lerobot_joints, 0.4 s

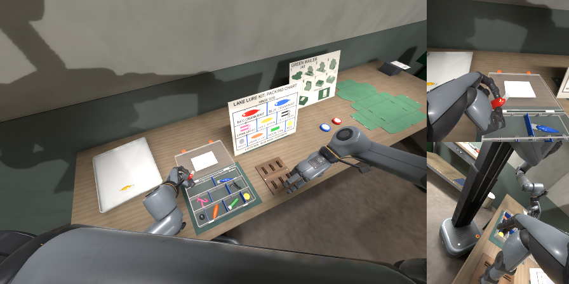R joints 33 84 -66 92 -54 73 59, 376 -300 155, -6 5 -100, -50 86 7, 96, tips 17 -13 122, 29 105 124, 6 107 125, -13 40 66. L joints -32 32 -40 131 -27 -56 112, 366 130 118, 31 -54 -79, -69 -70 21, 7, tips 17 -29 108, 25 -60 109, 6 -44 66, -13 -42 58. Torso joints 804. Base. Head 6 54. Camera 122 8 729, 58 6 -81, 10 -99 0
{"right_j1.pos": 33.3, "right_j2.pos": 83.6, "right_j3.pos": -65.7, "right_j4.pos": 92.4, "right_j5.pos": -53.6, "right_j6.pos": 73.4, "right_j7.pos": 59.3, "right_grip.pos": 100, "right_thumb_x.pos": 17.0, "right_thumb_y.pos": -13.1, "right_thumb_z.pos": 121.7, "right_index_x.pos": 28.9, "right_index_y.pos": 104.6, "right_index_z.pos": 124.0, "right_middle_x.pos": 5.6, "right_middle_y.pos": 106.9, "right_middle_z.pos": 124.8, "right_ring_x.pos": -13.1, "right_ring_y.pos": 40.1, "right_ring_z.pos": 66.4, "left_j1.pos": -31.7, "left_j2.pos": 31.6, "left_j3.pos": -40.2, "left_j4.pos": 130.8, "left_j5.pos": -27.5, "left_j6.pos": -56.4, "left_j7.pos": 111.9, "left_grip.pos": 7, "left_thumb_x.pos": 17.0, "left_thumb_y.pos": -28.7, "left_thumb_z.pos": 107.9, "left_index_x.pos": 25.1, "left_index_y.pos": -59.8, "left_index_z.pos": 109.1, "left_middle_x.pos": 5.6, "left_middle_y.pos": -44.0, "left_middle_z.pos": 66.1, "left_ring_x.pos": -13.5, "left_ring_y.pos": -42.3, "left_ring_z.pos": 58.5, "t1.pos": 803.9, "forward.pos": 0.0, "left.pos": 0.0, "turn_left.pos": 0.0, "pan.pos": 6.0, "tilt.pos": 54.2}

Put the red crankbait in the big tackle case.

{"right_j1.pos": 33.3, "right_j2.pos": 83.5, "right_j3.pos": -65.7, "right_j4.pos": 92.4, "right_j5.pos": -53.6, "right_j6.pos": 73.4, "right_j7.pos": 59.4, "right_grip.pos": 100, "right_thumb_x.pos": 17.3, "right_thumb_y.pos": -12.9, "right_thumb_z.pos": 121.6, "right_index_x.pos": 29.5, "right_index_y.pos": 106.1, "right_index_z.pos": 122.9, "right_middle_x.pos": 5.6, "right_middle_y.pos": 107.1, "right_middle_z.pos": 124.8, "right_ring_x.pos": -13.1, "right_ring_y.pos": 40.2, "right_ring_z.pos": 66.4, "left_j1.pos": -33.1, "left_j2.pos": 20.6, "left_j3.pos": -46.9, "left_j4.pos": 122.2, "left_j5.pos": -45.6, "left_j6.pos": -56.3, "left_j7.pos": 122.4, "left_grip.pos": 0, "left_thumb_x.pos": 18.0, "left_thumb_y.pos": -31.7, "left_thumb_z.pos": 106.8, "left_index_x.pos": 25.1, "left_index_y.pos": -56.8, "left_index_z.pos": 108.1, "left_middle_x.pos": 5.6, "left_middle_y.pos": -44.1, "left_middle_z.pos": 67.6, "left_ring_x.pos": -13.4, "left_ring_y.pos": -41.0, "left_ring_z.pos": 60.6, "t1.pos": 804.0, "forward.pos": 0.0, "left.pos": 0.0, "turn_left.pos": 0.0, "pan.pos": 6.0, "tilt.pos": 54.2}
